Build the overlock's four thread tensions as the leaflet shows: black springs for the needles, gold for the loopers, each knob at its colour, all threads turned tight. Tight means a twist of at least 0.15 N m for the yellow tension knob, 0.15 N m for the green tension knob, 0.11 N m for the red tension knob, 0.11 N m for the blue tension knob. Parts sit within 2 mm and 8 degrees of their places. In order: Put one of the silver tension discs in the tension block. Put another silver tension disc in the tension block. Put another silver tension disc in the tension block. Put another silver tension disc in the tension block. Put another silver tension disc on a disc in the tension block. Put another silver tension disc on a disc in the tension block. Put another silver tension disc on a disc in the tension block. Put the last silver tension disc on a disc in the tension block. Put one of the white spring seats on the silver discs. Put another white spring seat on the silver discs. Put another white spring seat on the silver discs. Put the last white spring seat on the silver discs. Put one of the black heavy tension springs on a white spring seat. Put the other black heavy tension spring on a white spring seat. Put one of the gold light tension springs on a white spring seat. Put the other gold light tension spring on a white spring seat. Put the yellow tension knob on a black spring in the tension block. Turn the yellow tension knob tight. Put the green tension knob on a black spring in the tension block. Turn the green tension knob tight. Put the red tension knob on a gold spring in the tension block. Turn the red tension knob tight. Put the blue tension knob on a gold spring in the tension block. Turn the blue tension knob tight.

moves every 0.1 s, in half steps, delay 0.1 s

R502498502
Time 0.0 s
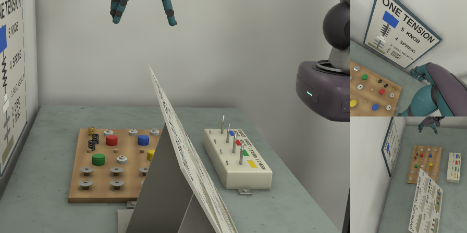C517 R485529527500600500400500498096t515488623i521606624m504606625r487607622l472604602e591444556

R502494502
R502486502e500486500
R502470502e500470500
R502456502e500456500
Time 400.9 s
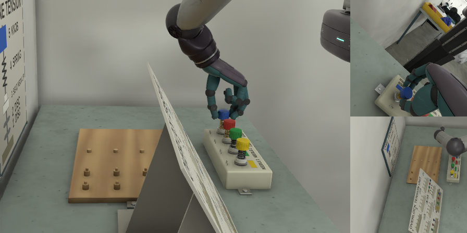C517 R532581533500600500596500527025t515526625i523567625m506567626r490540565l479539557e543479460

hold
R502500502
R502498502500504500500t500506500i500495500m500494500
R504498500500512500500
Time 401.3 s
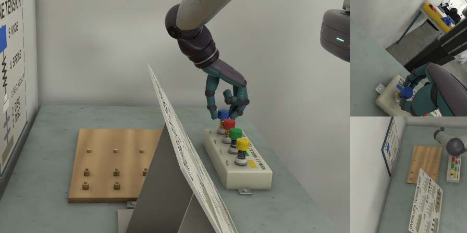C517 R532581533500600500596500527025t515527625i523567625m506567626r490540566l479539559e543479460

R502500502500536500500t500503500i500495500m500494500
R504500502500576500500t501505499i500499500m500498499
R502500502500610500500t501514495i499495498m500495497r500500498l500501499
R502500502498628500500t503523492i499492497m500492496r500500497l500500497
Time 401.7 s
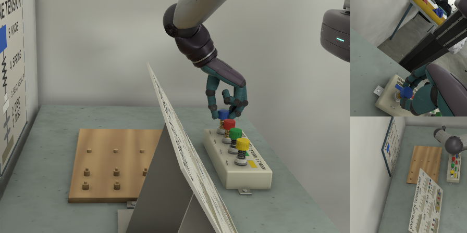C517 R532581533500600500600500498019t514528625i524562626m506562626r490540566l479539559e536479468

R504498502498634500500t503525491i499490496m500490495l501500497e441492599
R504498502498634500500t504524492r500500497l501501497
R504498502498636500500r500500497l501501498
R504498502498636500500i498491497m499490496r500500497l500500498
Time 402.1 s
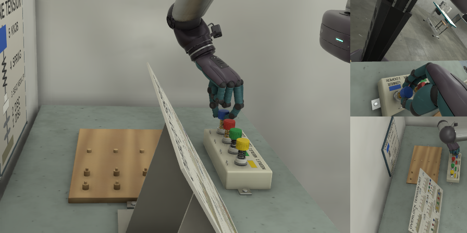C517 R532581533500600500574500433016t513530624i524561625m507562625r490540563l479539556e528478481

R504498502498636500500r500500497l500500498e478474574
R504498502500636500500
R504498500500636500500t505524492r500501497l500501498
R504498500500636502500e499462538
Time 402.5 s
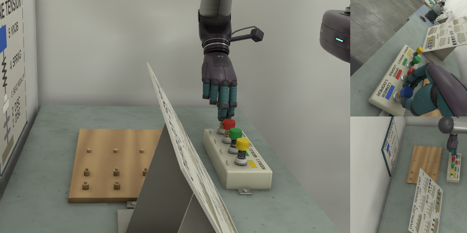C517 R532581533500600500500500400016t514531624i524562625m506562625r491540559l479540553e523473495

R504498500500634502500
R504498500500634500500i498490497r499501499l500501499
R504498498500636500500e516454497
R502496498500636500500
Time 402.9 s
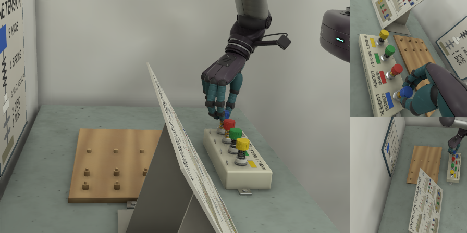C517 R532581534500600500426500432016t515531624i524562625m506561625r490541557l479541552e524466501

R502498498500636500500r500501499e532452455
R502498500500634500500
R502496500502634500500
R502496502502632500500e568444408
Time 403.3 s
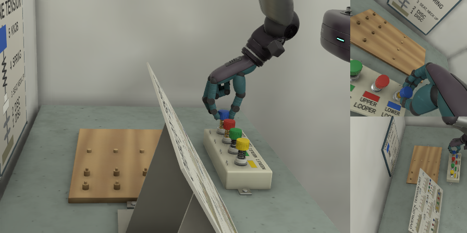C517 R532581534500600499400500509016t515530625i523562625m506560625r490542556l478541551e529458496

R502496500502626500500m499493497r500501500
R502498500500616500500
R504498500500604500500
R502498498500582500500
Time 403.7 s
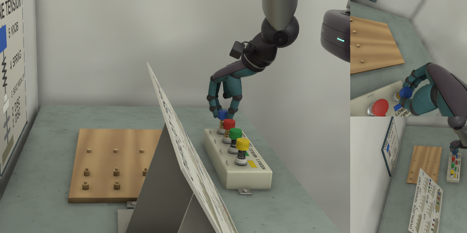C517 R532581534500600500435500576016t516530625i523562625m505560625r490543556l478541551e540450480

R500498498500550502500
hold
R500498502
hold
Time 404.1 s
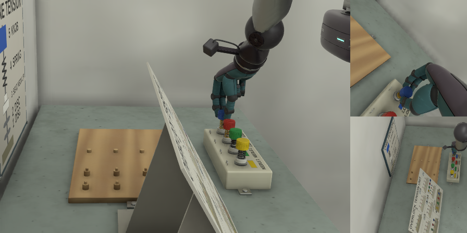C517 R532581533499600500468500595015t515531625i523563625m505561625r490543556l478541551e551454464

hold
R502498502500492498500t501513496i499494498m500496498
R502498504500480498500t500501500i500499500m500499500
R501498506500450498500t500498500i500502500m500502500e443464597
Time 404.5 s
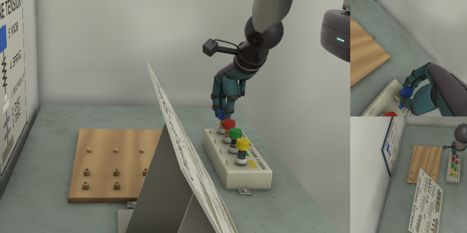C517 R532581533500600500466500594016t516531625i523563625m505561625r490543556l478541551e550453466

R499498506500420500500t500496500i500504500m500504500
R500498502498396502500t499497499i500505500m500505500e421496626
R500498496496382502500i500502500
R503500492496372500500
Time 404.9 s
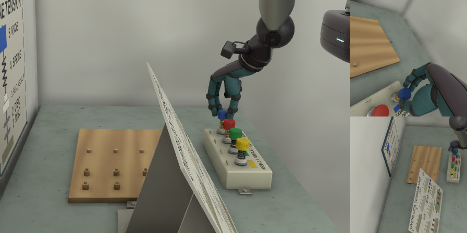C517 R532581534500600502425499567027t516524625i523567625m505565625r490543556l478541551e537451486

R505500494496368500500e436552591
R506500497496366500500
R508500499496366500500r500499501l500499501e458554563
R508500501498364500500m501501500r500498504l501498503e470550546
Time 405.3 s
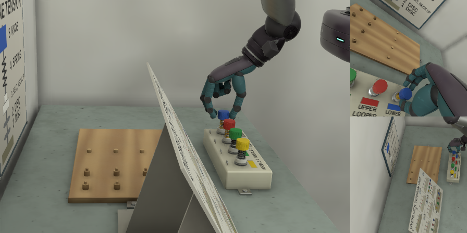C517 R532581533500600501400500503026t515525624i523567625m505566625r490543556l478541551e529457497

R506500503498364500500t500501500r500499503l500498505e476548520
R506500503498364500500r500499507
R506500503498364500500m500501500
R504500504500364500500r500499505l501500502e494542471
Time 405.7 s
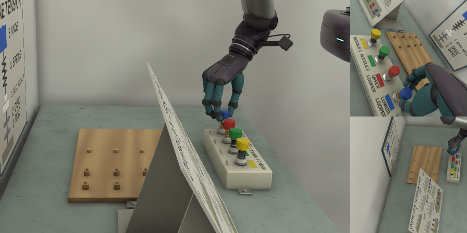C517 R532581533500600500431500428026t515526624i523567625m506567625r490541561l478539556e524465502

R504500504500364500500
R502500502500364500500l500500502
R502498502500364498500l500500502e512532433
R502498502500364498500
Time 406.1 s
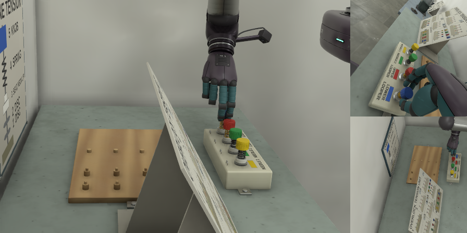C517 R532581533499600500507500400026t515526624i523567625m506567625r490540566l479539558e524471496

R500500502500364500500
R500500502500366500500e538520405
R500500500500366500500
R500500500502366500500
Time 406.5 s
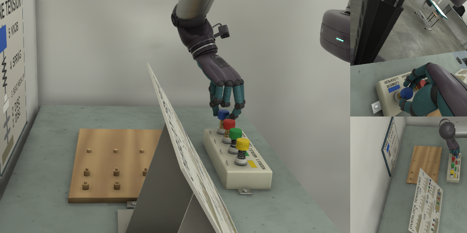C517 R532581533500600499585500447026t515526624i523567625m506567625r490540566l479539559e530476477

R502500500502364500500
R502498500502386500500
R502498500500430500500
R500500502500470500500
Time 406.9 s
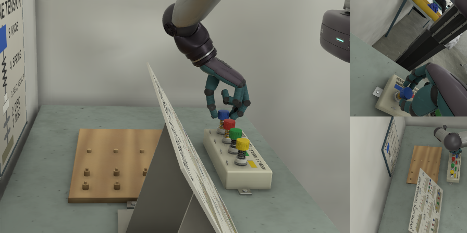C517 R532581533500600500598500520026t515526624i523567625m506567625r490540566l479539559e541476463

hold
hold
hold
R504498500500508500500t500504500i500495500m500496500e498508500
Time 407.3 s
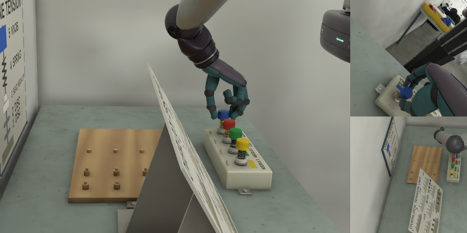C517 R532581533500600499596500527026t515526624i523567625m506567625r490540566l479539559e542476462

R504498502500522500500
R502500502500560500500t500504500i500495500m500496500
R502500502500598500500t500499500i500496500m500496500
R502500504500624500500t500502500i500499500m501500500
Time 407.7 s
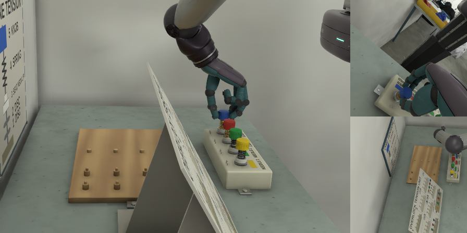C517 R532581533500600500600500506020t515528625i524562626m506563625r490540566l479539559e536477468

R502500502500634500500t501510497i499496498m500497498r500500499l500500499
R500500500498634502500t502519495i499492497m500493497r500500497l500500497
R502498500498634502500t503522493i498489496m499490496l501500497e460484591
R502498500498634502500t502518495i499491497m499492497r500500497
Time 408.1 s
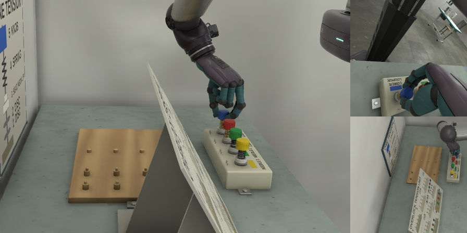C517 R532581533500600500572500431016t515530624i524561625m506562625r490540564l479539557e527475485

R502498500498634500500t501514496i499493498m500494498r500500497l501501498
R502498500498634500500r500500497l500501498
R502498502500634500500t502515495r500500497l500500498e491470555
R502498502500634500500i498492497r500500497l500500498
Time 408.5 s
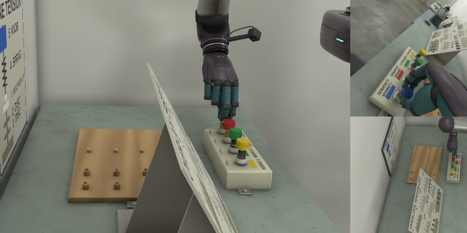C517 R532581533500600500497500400016t514530624i524561625m506562625r490540560l479540554e523470498

R502500502500632500500t502517495i498491497m499492497l500501498
R502498502500632502500t503519493i498490496m499491496r500501498l500501498e508464523
R502498502500634500500t503521493
R502498502502634500500l500501499
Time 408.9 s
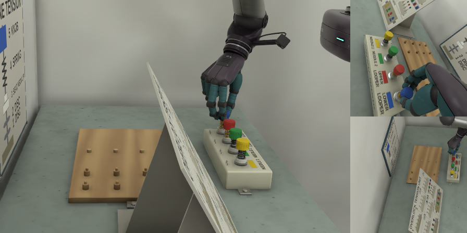C517 R532581533500600499424500435015t515531624i524560625m506562625r491540558l479541552e524464503

R502498502502634500500t502520493r499501499e527456466
R502498502502634500500
R502498504502634500500
R502498504502632500500r500502499e558450413
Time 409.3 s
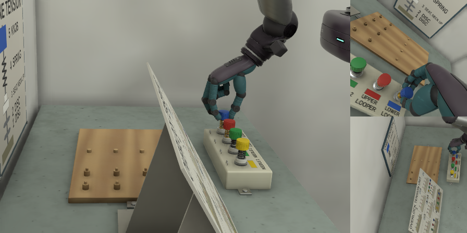C517 R532581533500600499401500512015t515531624i524560625m506561624r490541557l478542551e530455496

R504498504502628500500
R504498504502616500500
R506498505502604500500
R506498503500592500500e586522363
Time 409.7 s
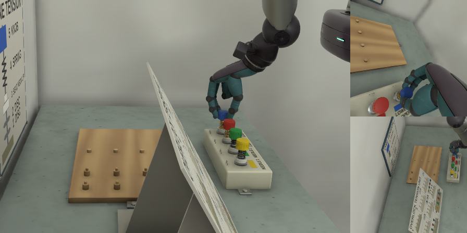C517 R532581533500600500437500577015t516530624i525561625m506561624r490543556l478542551e541449479

R504498500500564500500
R502498500
R502498502500508500500t499519494i497488496
hold
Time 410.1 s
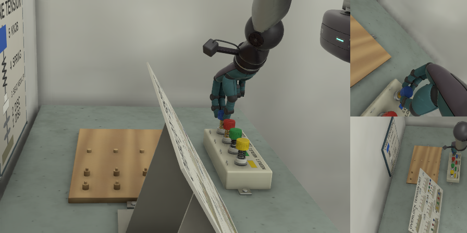C517 R532581533500600500468500595015t516532624i525562625m505562624r490543556l478542551e551454464

hold
R504498504502490498500t500515495i497490497m500493497
R504498504502478498500t500506498i499496499m500497499
R503498508502450498500t500499500i500501500m500501500
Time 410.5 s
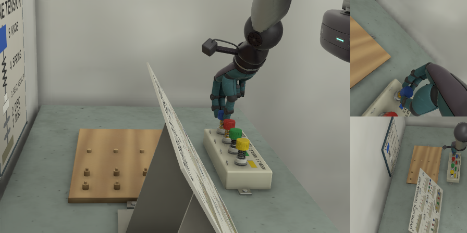C517 R532581533500600500467500595015t515532624i524562625m505562624r490543556l478542551e551453465

R501498508500422500500t500497500i501502500m500503500
R499498506500398500500t498496500i500504500m500505500
R498500500498382502500m500503500
R500500496498374502500
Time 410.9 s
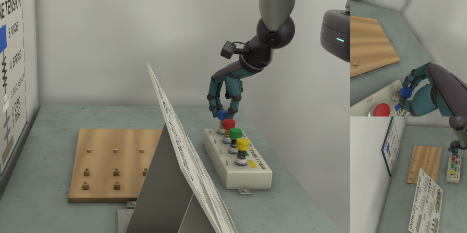C517 R532581534501600502427500568024t516526624i525566625m505566624r490543556l478542551e536450487

R503500494496368502500e438550595
R502500496496364502500r500499501l500499501
R504500498496362500500m500501500r500499502l500500502e460550567
R506500501496362500500l500500502
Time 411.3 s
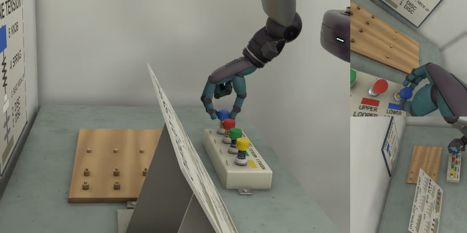C517 R532581533500600501400500505025t515526624i525567626m505566624r490543556l478541551e529457498

R506498503496364500500r500500502l500500502e476544524
R506498503496364500500
R506498503498362500500t500499500m501501501r500500503l500500502
R506498503498362500500e492540471
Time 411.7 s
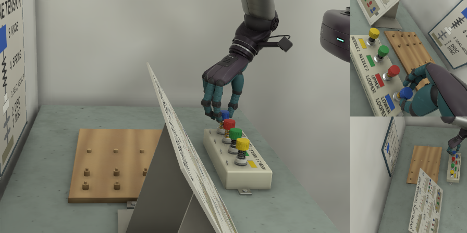C517 R532581533500600501429500430026t515526624i525567626m505567625r490542559l478541554e524464503

R506498503498362500500
R506498503498364500500i499501500r500500502l500500502
R504498502498364498500l501498504e509534437
R502498502500364498500r500500502
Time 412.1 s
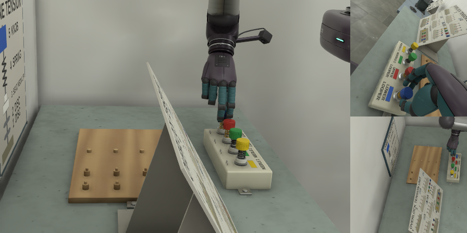C517 R532581533499600500515500401027t515525624i524568626m506568625r490542562l478541556e524471494

R502498502500364498500r500500502
R502498500500366500500
R504498502500366500500r500499501e545518401
R504500502500366500500r500499501
